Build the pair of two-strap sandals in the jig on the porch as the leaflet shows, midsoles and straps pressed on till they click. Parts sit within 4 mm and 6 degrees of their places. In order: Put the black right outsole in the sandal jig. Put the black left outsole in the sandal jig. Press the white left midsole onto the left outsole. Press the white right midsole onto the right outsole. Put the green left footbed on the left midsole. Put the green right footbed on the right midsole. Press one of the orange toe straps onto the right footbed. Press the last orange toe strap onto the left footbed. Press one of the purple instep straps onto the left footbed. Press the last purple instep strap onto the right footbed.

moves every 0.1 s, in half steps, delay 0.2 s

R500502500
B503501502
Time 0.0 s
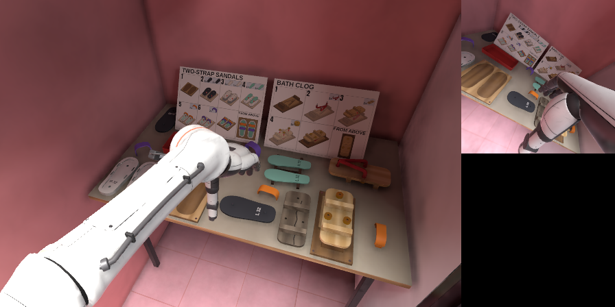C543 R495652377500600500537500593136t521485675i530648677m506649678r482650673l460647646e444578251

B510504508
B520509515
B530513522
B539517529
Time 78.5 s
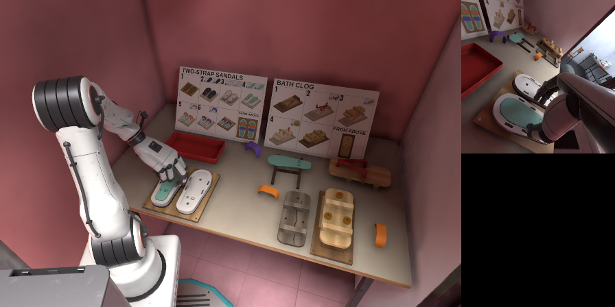C543 R441708443500600499595500470065t522523677i533609678m509609678r486557593l469556585e424579369

R596498522502462498500
R595498524502462498500
R596500522503462496500
R596500522503462496500
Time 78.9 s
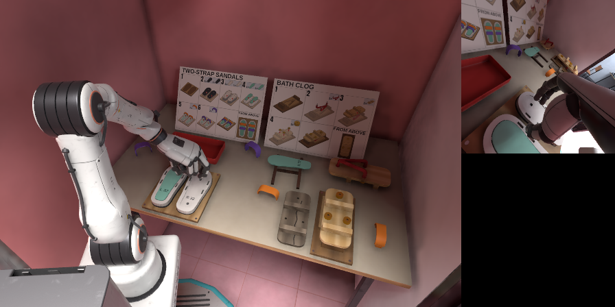C543 R462707448499600499600501498065t522523677i533610678m509609678r486557593l469556585e428578363

R596500522503462496500
R595500524503464496500
R594500522503464496500
R592500522505464497500
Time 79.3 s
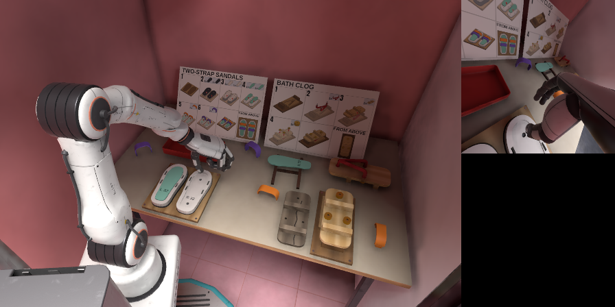C543 R483706453499600499596501527065t522523677i533610678m509609678r486557593l469556585e432578363

R592500524505464497500
R586502521503466496500
R572500517503472496500
R562498515504476499500
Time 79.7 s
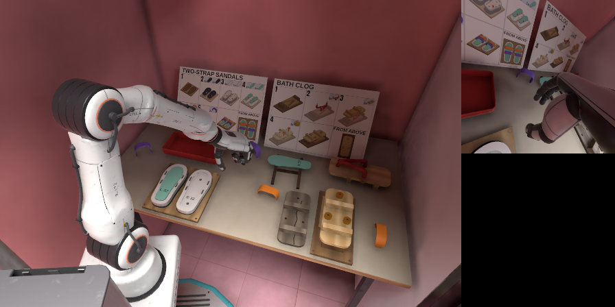C543 R503706458500600499585501553065t522523677i533610678m509609678r486557593l469556585e439579367

R553498514504482499500
R547500511503484496500
R541500508502486498500
R537500508502486498500
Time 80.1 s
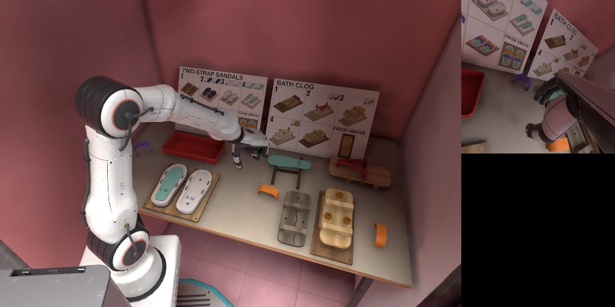C543 R516706461500600500574500567065t522523677i533610678m509609678r486557593l469556585e445581371

R539500508502486498500
R537504508502486500500
R537504508502486500500
R539504508502484498500
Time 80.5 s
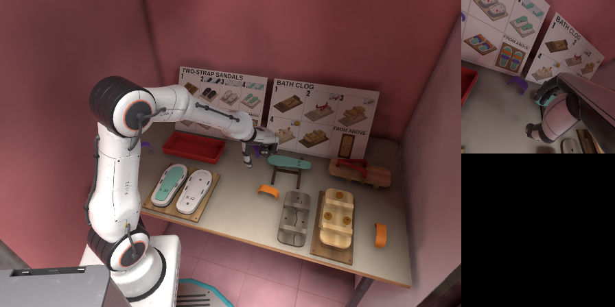C543 R523706463501600500567499574065t522523677i533610678m509609678r486557593l469556585e449583372

R545502511502482498500
R553502514502480498500
R558504517500478500500
R574508519500470500500
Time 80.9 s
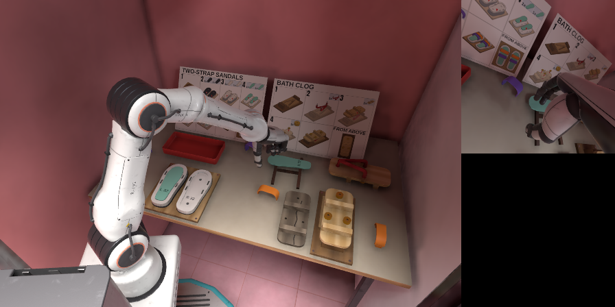C543 R534707466501600501556499583065t522523677i533610678m509609678r486557593l469556585e458587376

R584514520502466500500
R582522518504468501500
R560526515504476501500
R533530509502488498500
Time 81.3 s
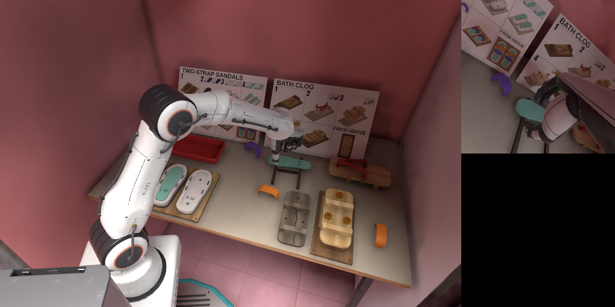C543 R551709470501600500535500594065t522523677i533610678m509609678r486557593l469556585e473597383

R512528502502496498500
R502516498
hold
hold
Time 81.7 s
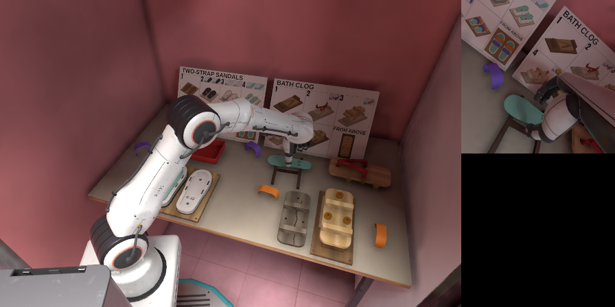C543 R557714472500600501527499596065t522523677i533610678m509609678r486557593l469556585e479603385

hold
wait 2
R498500500
R496500499
hold
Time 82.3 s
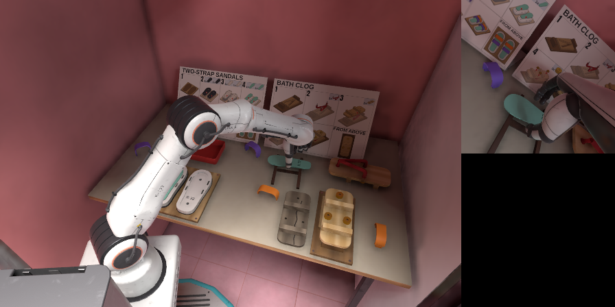C543 R557714472501600502527498596065t522523677i533610678m509609678r486557593l469556585e479603385

hold
R500510500
R500518500
R498522500
